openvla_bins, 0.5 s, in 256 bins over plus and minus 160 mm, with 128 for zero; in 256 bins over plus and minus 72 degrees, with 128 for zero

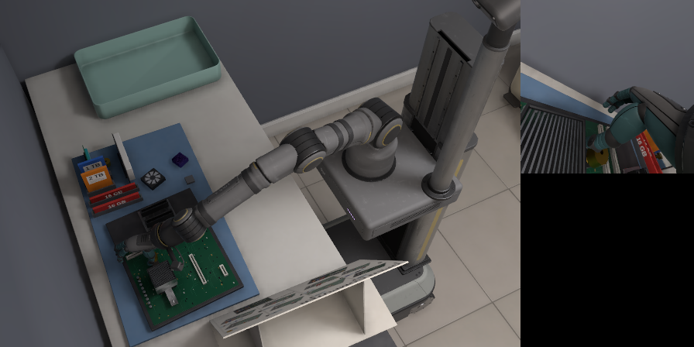R -314 215 1484, -25 55 79, -97 -18 -18, 58, tips 17 2 105, 20 73 106, 5 73 105. Base. Camera 1398, -2 -58 -81

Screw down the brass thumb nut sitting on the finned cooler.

134 115 137 128 128 128 163 125 128 128 128 128 128 128 128 128 128 128 128
